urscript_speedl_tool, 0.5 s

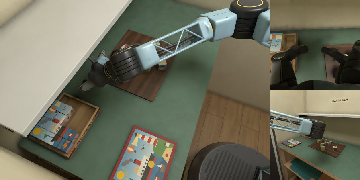R -184 649 477, -59 72 36, 51 -2 86, 40, tips 0 -33 158, 30 125 157, 0 30 160, -30 124 158. Camera 738, 1 84 54, 100 -1 0

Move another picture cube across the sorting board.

speedl(in_tool([-0.015, 0.273, -0.005, -0.14, -0.05, 0.13]), a=5)
rq_move(189)
set_thumb([0.000, 0.000, 0.000])
set_index([0.000, 0.000, 0.000])
set_middle([0.000, 0.000, 0.000])
set_ring([0.000, 0.000, 0.000])
